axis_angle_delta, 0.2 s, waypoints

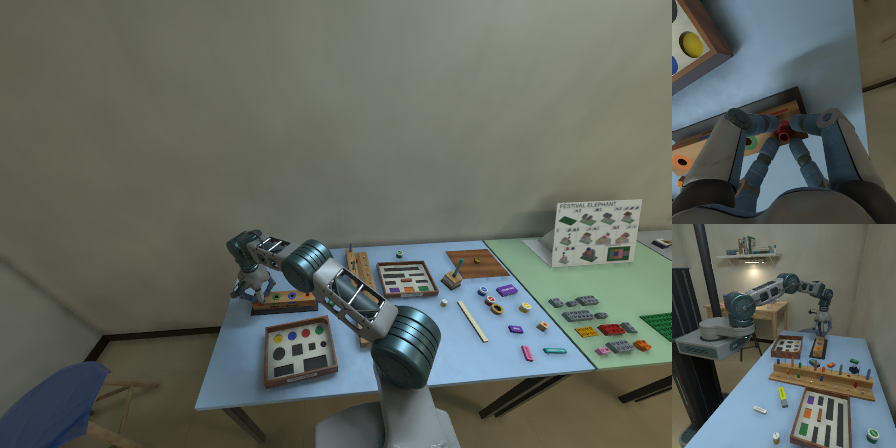R 560 408 826, 0 0 -100, 91 42 0, 28, tips 0 -23 157, 24 0 157, 0 24 157, -22 0 157. Base. Camera 26 157 1569, 79 -6 -61, -8 -100 0

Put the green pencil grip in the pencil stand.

position: -0.1 -0.6 2.4; rotation: 0.07 -0.05 1.00 0.2; gripper: 2.7; thumb: 0.0 0.0 0.0; index: -0.1 0.0 0.0; middle: 0.0 -0.1 0.0; ring: 0.0 0.0 0.0
base: 0.0 0.0 0.0
